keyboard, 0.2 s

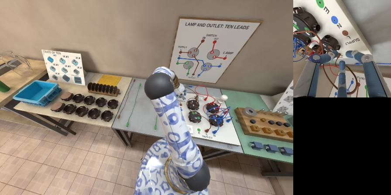R 289 602 489, 58 82 3, -16 8 98, 24, tips 0 -20 147, 17 10 146, -17 10 147. Base. Head 12 52. Camera 716, 0 78 62, 100 0 0

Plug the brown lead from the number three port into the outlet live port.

> d10 f5 w35 k9 q17 l2
